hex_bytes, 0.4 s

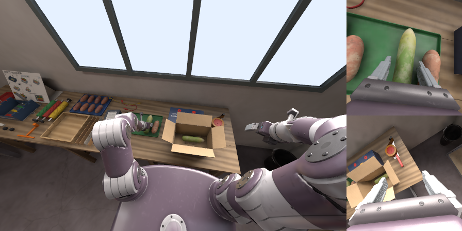R 404 484 263, 14 89 44, 88 9 -47, 94. L -229 860 555, 7 81 58, 99 0 -12, 69. Base. Head 8 53. Camera 906, 0 80 61, 100 0 0

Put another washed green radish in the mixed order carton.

8008008008008008000008017FE9067F8801800B19800800800800800
